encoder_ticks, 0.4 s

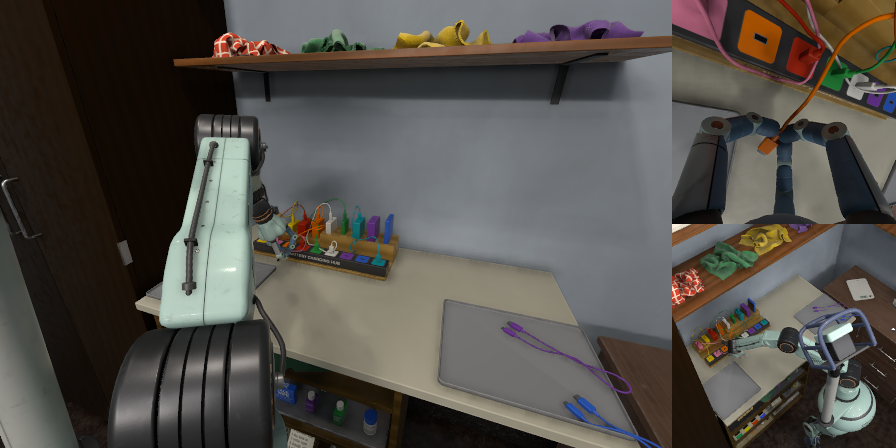R joints -34 53 68 -35 51 155, 602 293 69, 34 -26 -90, -20 -96 20, 4, tips 0 -14 132, 0 2 132, -12 7 132. Torso joints 309. Base. Camera -150 -185 551, 85 35 -40, 38 -93 0
1659,2650,2826,1644,2629,3814,4,0,-14,132,0,2,132,-12,7,132,309,0,0,2048

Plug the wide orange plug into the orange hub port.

1683,2606,2874,1720,2556,3719,0,0,-8,129,-7,-4,125,-5,3,127,309,0,0,2048
